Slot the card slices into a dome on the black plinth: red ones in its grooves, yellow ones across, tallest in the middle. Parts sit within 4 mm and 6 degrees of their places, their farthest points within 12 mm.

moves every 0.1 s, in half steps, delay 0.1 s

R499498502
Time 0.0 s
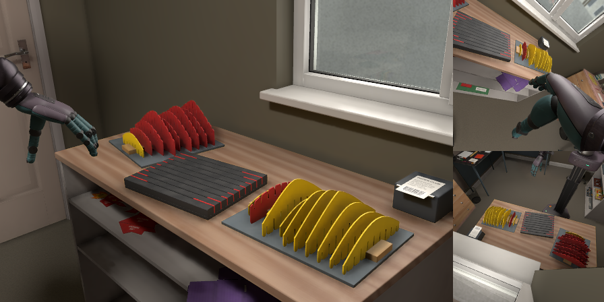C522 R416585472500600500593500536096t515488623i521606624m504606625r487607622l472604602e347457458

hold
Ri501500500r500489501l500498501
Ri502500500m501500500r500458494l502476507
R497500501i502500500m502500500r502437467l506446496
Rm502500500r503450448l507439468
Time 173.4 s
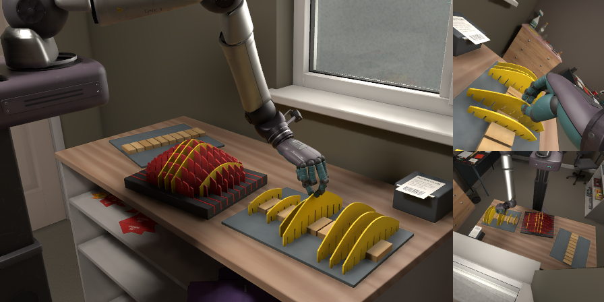C522 R551630509517597482568476431005t515537624i524556626m506557625r490540566l479539559e498510497

Rt500504500i500495500m500495500
Rt501502499i499498499m500499499
Rt501507497i499496498m500497498r500500498l500500499
Rt502513495i498494497m499495496r500500497l501500497
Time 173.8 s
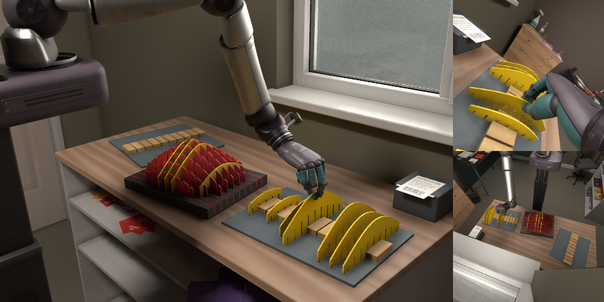C522 R551631509517597482568476431000t515538624i524553626m507554625r490540566l479539559e498512497

Rm499494497
Ri498493497r500500497l501501497
R499490499r500500497
R499474499l500500498
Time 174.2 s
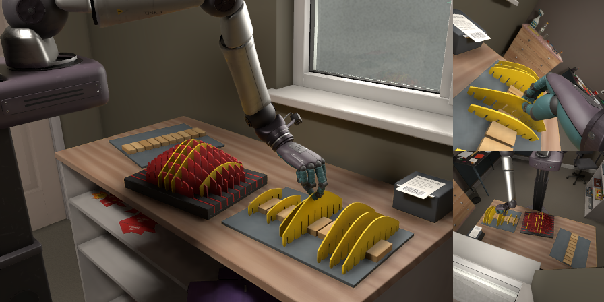C522 R551631509517597482568476431000t515540623i523553625m506554625r490540562l479540556e498512497

R494446503r500500497l500500498
R487414510
R471394525503498500500t501512496r500501497l500501498
R448390544
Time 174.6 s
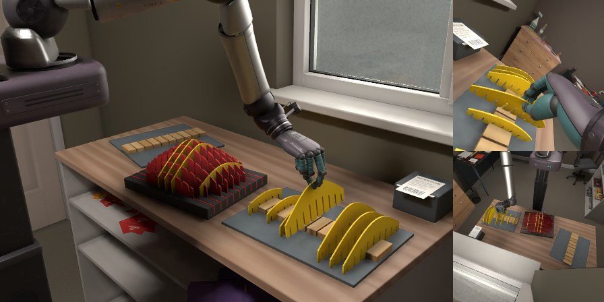C522 R550622510517597483568476431000t515540624i523553625m506554625r490540559l479540553e498505496

R426402562503496503500e479416509
R412420575501496504500r499501499l500501499
R403434584501496504500
R397446586503496503500
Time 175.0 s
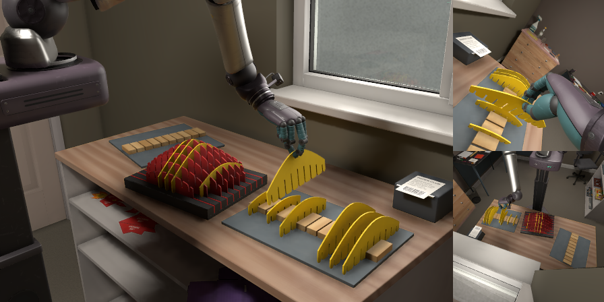C522 R538606521516597485570478432000t515540624i523553625m506554625r490541557l478542552e495490497

R394452589504496504500r500502499l500500499
R394458589504496504500
R394458589503496506500e476478547
R394458589501496504500e476486550
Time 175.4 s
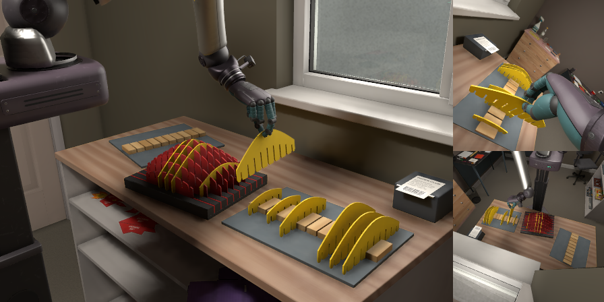C522 R520598536515598487572480434000t515540624i523553625m506554625r490543556l478542551e490483505

R394458589503496503500
R393460590504496504500
R393464590504496504500
R393470590504496504500
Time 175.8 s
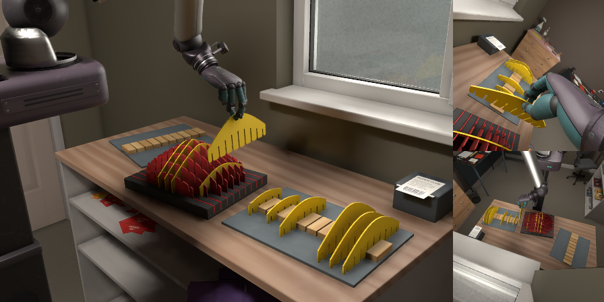C522 R503592552513599489574483435000t515540624i523553625m506554625r490543556l478542551e485481514

R399488585503496503500
R412512575503496503500
R433532555
R461544531
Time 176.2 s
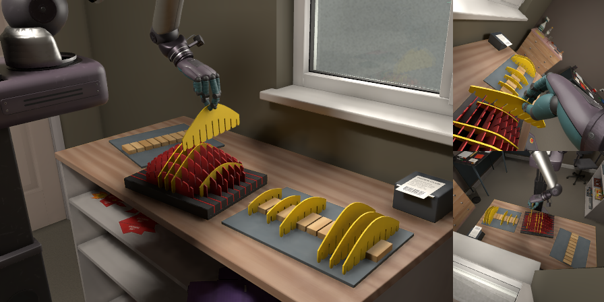C522 R486590566511599491576485437000t515540624i523553625m506554625r490543556l478542551e480482525

R483538511501500501500
hold
R500508497
hold
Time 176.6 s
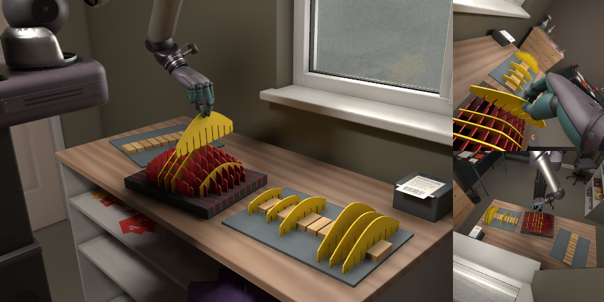C522 R483596569511599491576486437000t515540624i523553625m506554625r490543556l478542551e478487531

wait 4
R502498496
hold
hold
R502508493500500503500
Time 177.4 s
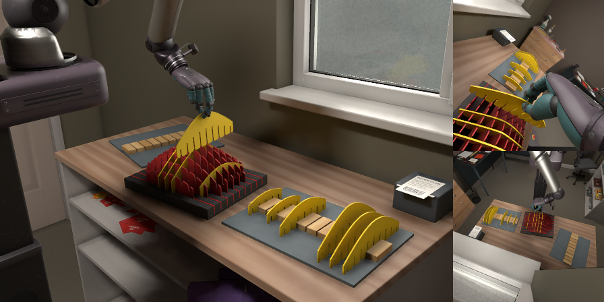C522 R483596569511599491576486437000t515540624i523553625m506554625r490543556l478542551e478488531

R502520493501502504500
R502536493501504504500
R502548493501504504500e511542506
R500560494
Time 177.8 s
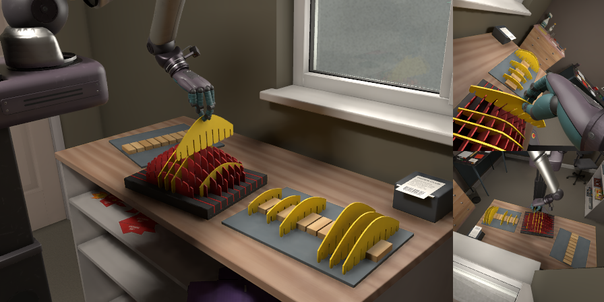C522 R483599568509599491576488436000t515540624i523553625m506554625r490543556l478542551e479489531

R500564494
R500558497t500512496i499494498
R497554497
R499548499
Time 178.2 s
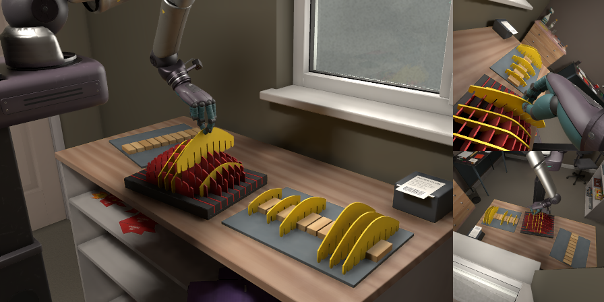C522 R483609568508599491575489435000t514540624i523553625m506554625r490543556l478542551e480497533

R499544499
R499538496
R499532496
R499520496
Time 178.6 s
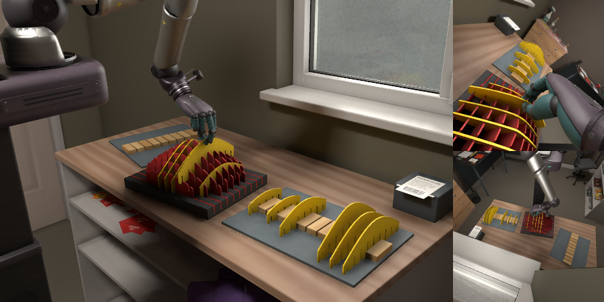C522 R483617568508599491575489435000t514540624i524553625m506554625r490543556l478542551e480503535

hold
R500502497
hold
hold
Rt501506498i499497499m500497499
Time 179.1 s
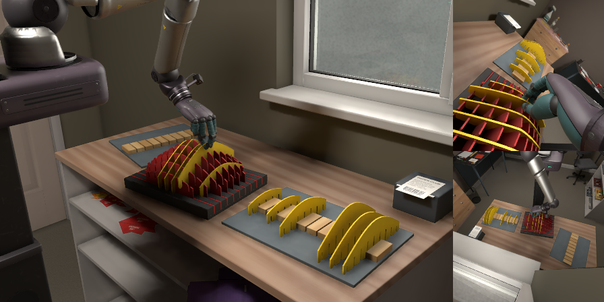C522 R483619568507599491575489435000t514539624i524554625m506554625r490543556l478542551e480505536

R500498497t501500500i500499500m500499500
R500496497t500498500i500502500m500502500
R500490497t500496500i500504500m500504500
R500480497
R500470494
R502470484501498499500i500502500m500501500r500498504l500498504
R504478475501496499500m500501500r500499503l500499503
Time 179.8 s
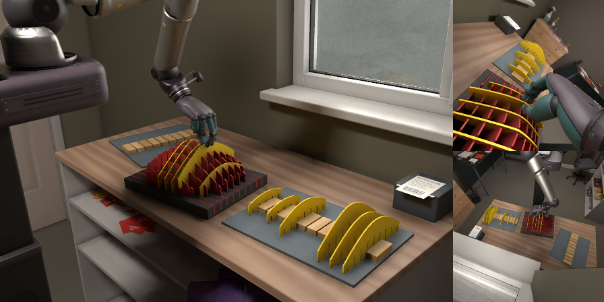C522 R483617568508599491575489435007t514536624i524557625m506558625r490543556l478542551e480503535

R504494475503496500500r500498507l501498506
R502512479503496500500r500500504l501500503
R500526486t501499500r500500504l500500503
R499532493r500500502l500500502
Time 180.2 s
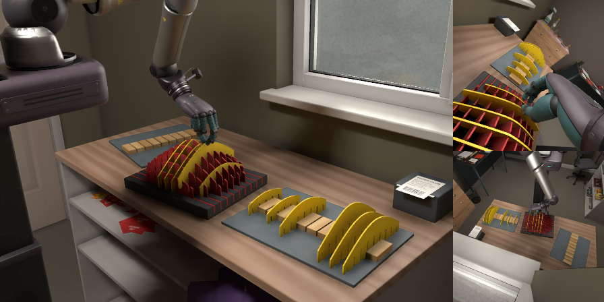C522 R484615565508599493577489437008t514535624i524559625m506559625r490541562l478540556e481500532

R499534496r500500502
R500532497
R500522497t500500501r500499501l501500501
Rr500499501
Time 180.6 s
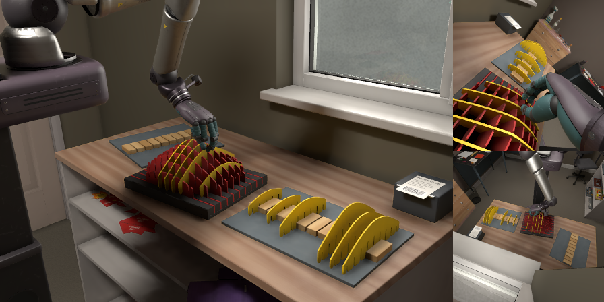C522 R484620564508599493577489437009t515534624i524559625m506559625r490541565l478540558e481503534

hold
Rt499500500
hold
Rt499499500
R500496494
R503482492
R516462482499500499500
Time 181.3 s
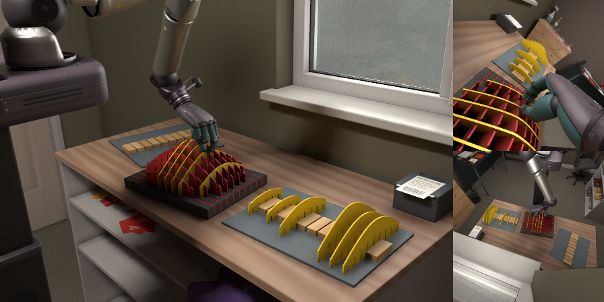C522 R484621564508599493577490437009t515535624i524559625m506559625r490540565l479540559e481504534

R539440466499502499500e519454459
R562436444497502497500
R585446424497504497500
R597464413497504497500
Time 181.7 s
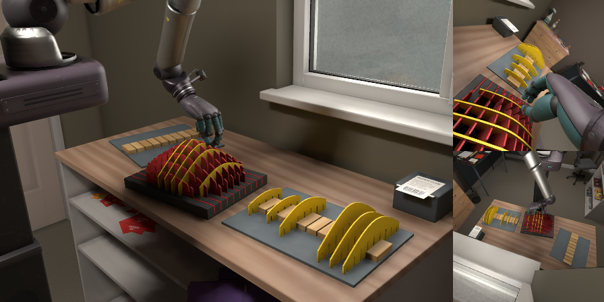C522 R489613560509599492576488437009t515534625i524559625m506559625r490540566l479540559e484497528

R604478409497504497500
R604488407496504496500
R606496405496504496500e526486431
R606498405496504496500e524492433
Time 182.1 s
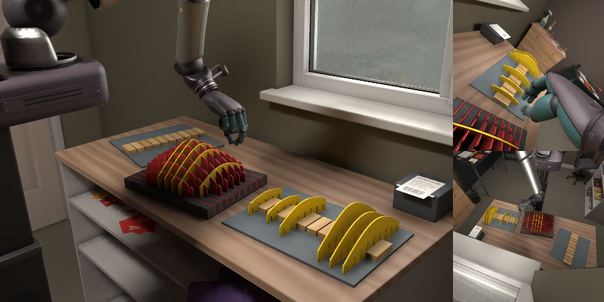C522 R506609545510599491575486435009t515534625i524559625m506559625r490540566l479540559e488490516

R606500405496504496500e523496434
R607500407e519496438
R607500407496504496500e517500440
R606500408497504494500
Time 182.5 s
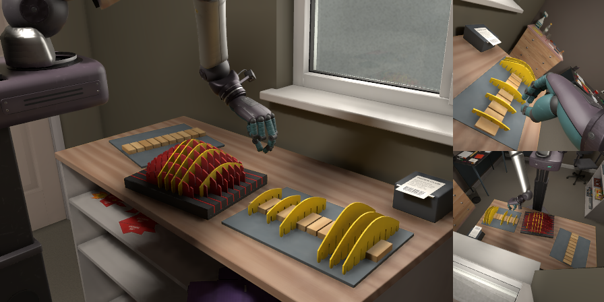C522 R524609530512599488573483434009t515534625i524559625m506559625r490540566l479540559e492489505

R604500407497504494500
R604502407497504494500
R604506407496504496500
R604514407496504496500
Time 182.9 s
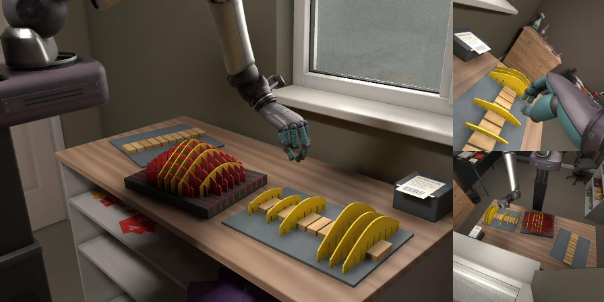C522 R542609514514598486571480433009t515534625i524559625m506559625r490540566l479540559e495489495

R601524409
R594540416497502494500
R581560429
R557570449497502497500
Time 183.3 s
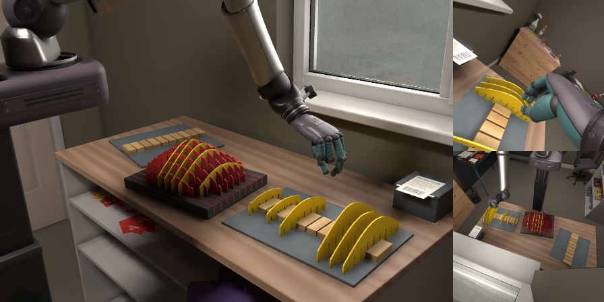C522 R560613499516597484569477432009t515534625i524559625m506559625r490540566l479540559e497495488

R532564470
R512544489
R501522499
R497508500
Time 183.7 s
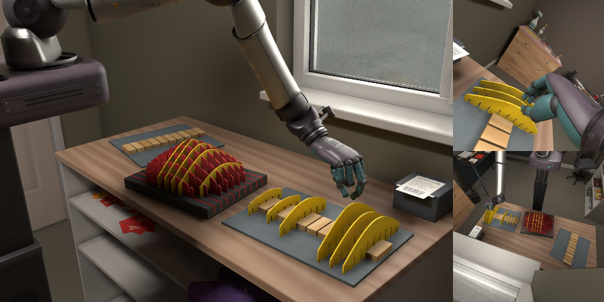C522 R568624492516597482568476431009t515534625i524559625m506559625r490540566l479540559e499507487

hold
hold
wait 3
R497498500
R496498501
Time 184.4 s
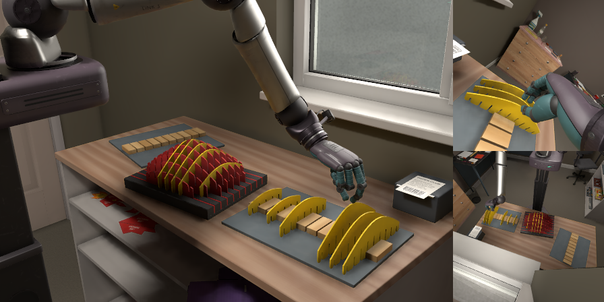C522 R568625492517597482568476431009t515534625i524559625m506559625r490540566l479540559e499508488

hold
hold
hold
R497510500501500499500
R499522499
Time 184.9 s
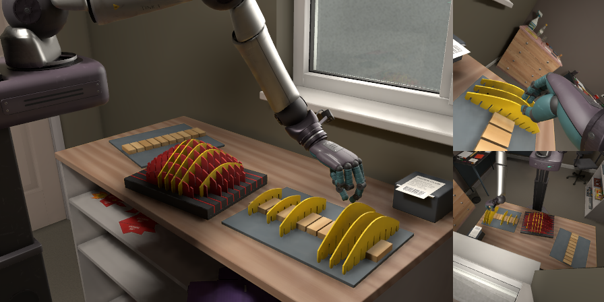C522 R568625492517597482568476431009t515534625i524559625m506559625r490540566l479540559e499508488

R499534499e506534497
R499534499t500506500i500495500m500495500
R499524499
R499514501t500506500i500494500m500495500
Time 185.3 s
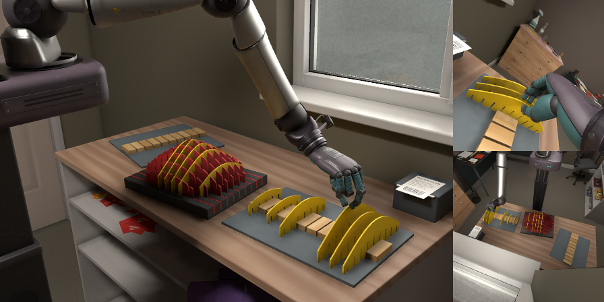C522 R568629492517597483568476431007t515535625i524558626m506558625r490540566l479540559e500512488

R499504501i500497500m500499500
Rt501506497i499497498m500497498
Rt502511495i498495497m500495497r500500497l500500498
Rt502514494i498493496m500493496
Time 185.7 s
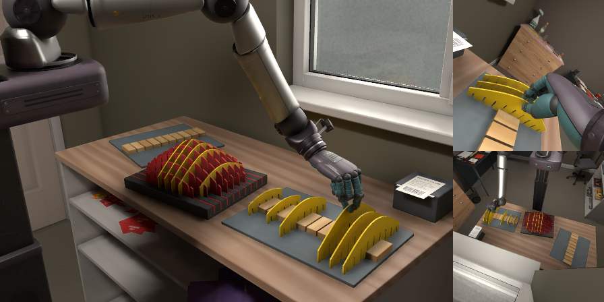C522 R568631492517597483568476431000t515539625i524554626m506555626r490540566l479540559e500514488

Rr500500497l501500497
Rt502512496i499493498m499494497r500500497
R497490500l501501498
R497476500r500500497l500500498
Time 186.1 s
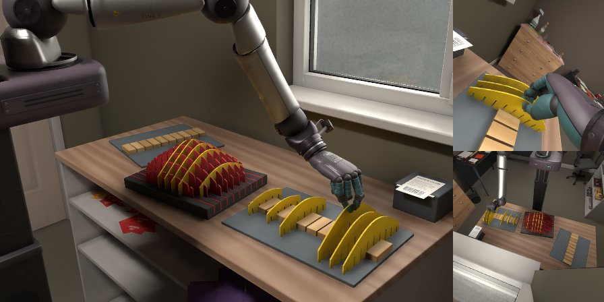C522 R568631492517597483568476431000t515541624i524554625m506554625r490540561l479540556e500514488

R499450499
R499418499r500501497l500500498
R488394508
R470386523
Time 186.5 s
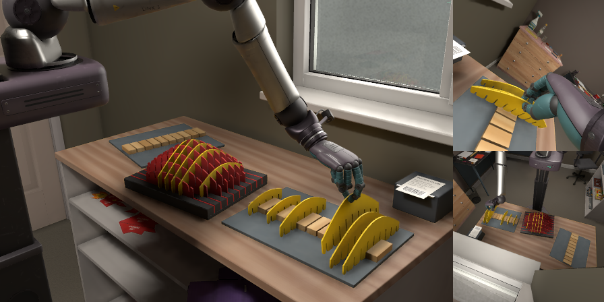C522 R568623492517597483568476431000t515540624i524553625m506554625r490541558l479540553e499508487

R446396545501498501500r499501498l500501498
R426412562
R412430575503496503500
R403444584r500502499l500501499
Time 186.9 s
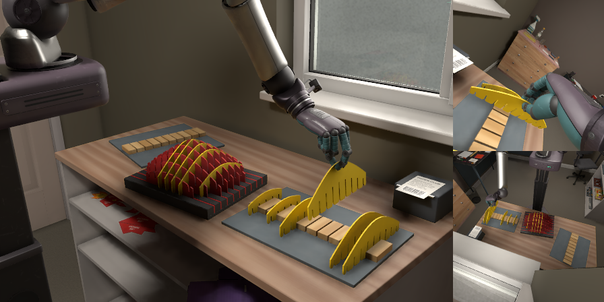C522 R559606500517597484569476432000t515540624i524553625m506554625r490542556l478541551e496491487

R400454586501498504500e479454536
R397464589501498504500e482466539
R396470591e482474542
R394474589501498501500
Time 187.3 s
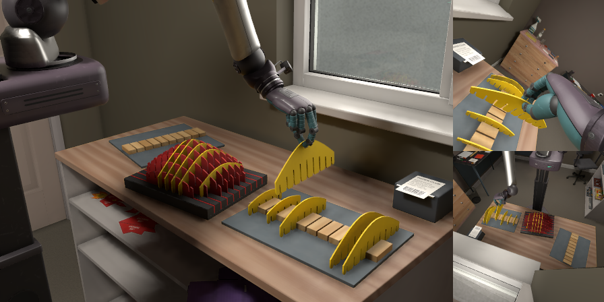C522 R542598515516598485570478432000t515540624i524553625m506554625r490543556l478542551e492482493

R396476591503496503500
R396476591
R394478589
R394478589503498503500
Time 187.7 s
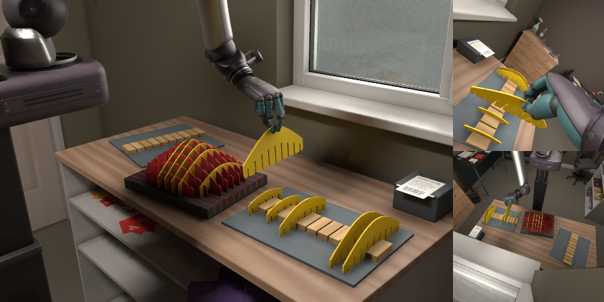C522 R525594530515598487572480433000t515540624i524553625m506554625r490543556l478542551e489478502

R396478591
R394478589501496504500e477502557
R396478591
R396478588501496504500
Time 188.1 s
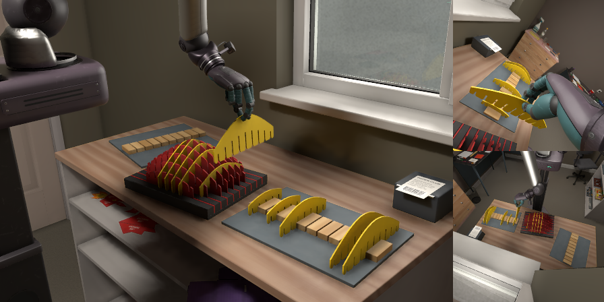C522 R507591546514598488573481434000t515540624i524553625m506554625r490543556l478542551e484477512

R397478589503498503500
R396480588503498503500
R394482589503498503500
R394486589503496503500
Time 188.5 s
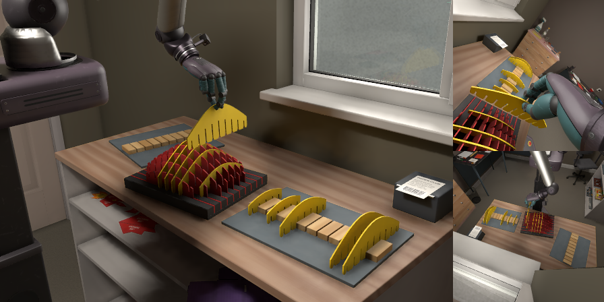C522 R490587561512599489574483435000t515540624i524553625m506554625r490543556l478542551e479478523

R394492589
R396500591503496503500e456538575
R403516584
R415536573503498503500
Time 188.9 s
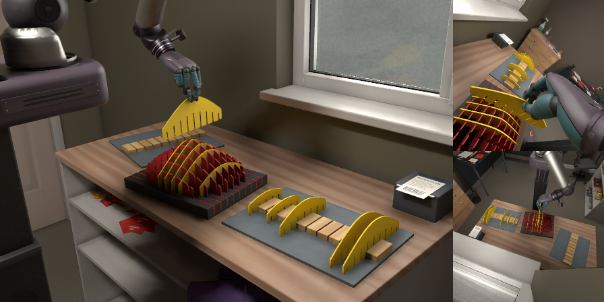C522 R472586577511599490576485437000t515540624i524553625m506554625r490543556l478542551e472481535

R436550552
R461550529
R484538509
R497522500
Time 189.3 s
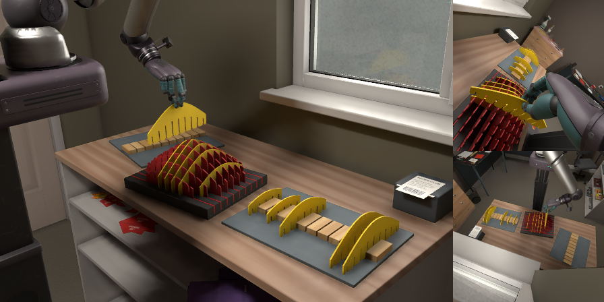C522 R462594586511599491576486437000t515540624i524553625m506554625r490543556l478542551e465490545

hold
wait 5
R500498494
hold
hold
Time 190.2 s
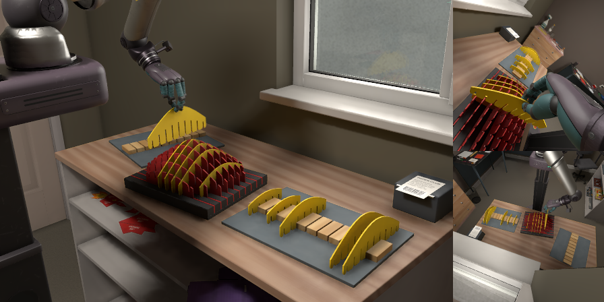C522 R462596586510599491576486437000t515540624i524553625m506554625r490543556l478542551e465493547

R502498496
hold
Rt501512496i498493497
hold
R500502497
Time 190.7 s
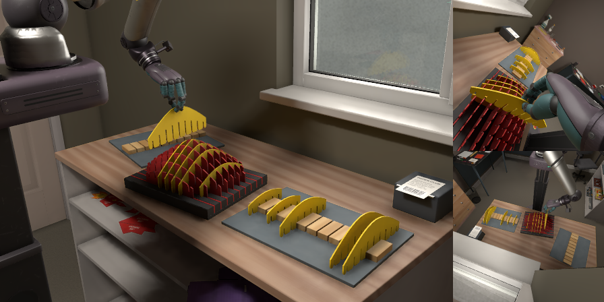C522 R462596586510599491576486437000t515540624i524553625m506554625r490543556l478542551e465492546

R500510494503502500500
R500524494
R500538494506502500500
R500550494504502499500
